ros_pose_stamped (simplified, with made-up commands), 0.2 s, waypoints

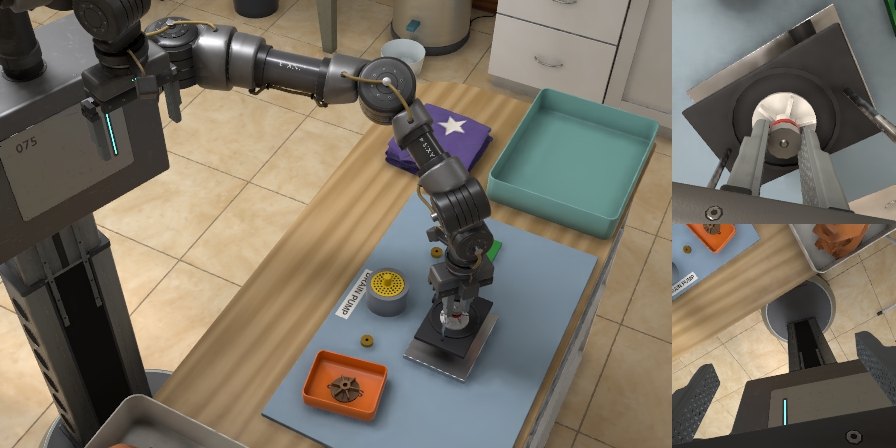R 315 38 1473, 0 0 -100, 0 -100 0, 110. L 592 472 953, 0 0 -100, 41 91 0, 25. Base. Camera 1213 -418 2281, -51 47 -72, 69 73 -1
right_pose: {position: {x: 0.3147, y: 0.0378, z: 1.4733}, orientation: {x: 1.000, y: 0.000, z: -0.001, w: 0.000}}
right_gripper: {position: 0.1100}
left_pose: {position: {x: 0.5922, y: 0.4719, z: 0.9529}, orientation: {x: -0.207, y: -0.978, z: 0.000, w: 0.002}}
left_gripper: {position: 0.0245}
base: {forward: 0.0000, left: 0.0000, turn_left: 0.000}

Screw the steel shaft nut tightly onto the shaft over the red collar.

right_pose: {position: {x: 0.3142, y: 0.0375, z: 1.4732}, orientation: {x: 1.000, y: 0.000, z: -0.001, w: 0.000}}
left_pose: {position: {x: 0.5922, y: 0.4722, z: 0.9536}, orientation: {x: -0.268, y: -0.963, z: 0.000, w: 0.002}}
left_gripper: {position: 0.0132}
